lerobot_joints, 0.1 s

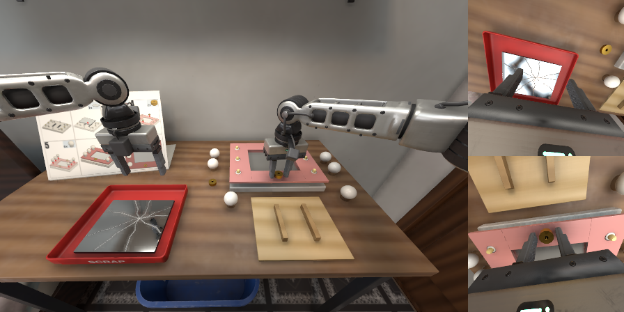R joints 99 22 -103 77 -80 83 -139, 518 -98 837, 0 0 -100, -21 98 0, 38. L joints 118 60 -111 107 104 -89 51, 420 280 903, 0 0 -100, 11 -99 0, 87. Torso joints 287. Base. Head 6 36. Camera 127 9 1176, 81 8 -58, 10 -100 0
{"right_j1.pos": 98.9, "right_j2.pos": 22.0, "right_j3.pos": -103.1, "right_j4.pos": 76.8, "right_j5.pos": -79.8, "right_j6.pos": 82.6, "right_j7.pos": -138.6, "right_grip.pos": 34, "left_j1.pos": 117.7, "left_j2.pos": 59.5, "left_j3.pos": -111.2, "left_j4.pos": 106.9, "left_j5.pos": 103.9, "left_j6.pos": -88.8, "left_j7.pos": 50.9, "left_grip.pos": 80, "t1.pos": 286.6, "forward.pos": 0.0, "left.pos": 0.0, "turn_left.pos": 0.0, "pan.pos": 5.7, "tilt.pos": 35.5}

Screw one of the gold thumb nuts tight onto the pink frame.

{"right_j1.pos": 98.0, "right_j2.pos": 22.2, "right_j3.pos": -101.6, "right_j4.pos": 76.9, "right_j5.pos": -80.9, "right_j6.pos": 83.4, "right_j7.pos": -160.0, "right_grip.pos": 34, "left_j1.pos": 117.7, "left_j2.pos": 59.5, "left_j3.pos": -111.2, "left_j4.pos": 107.0, "left_j5.pos": 103.9, "left_j6.pos": -88.8, "left_j7.pos": 50.9, "left_grip.pos": 80, "t1.pos": 286.6, "forward.pos": 0.0, "left.pos": 0.0, "turn_left.pos": 0.0, "pan.pos": 5.7, "tilt.pos": 35.5}
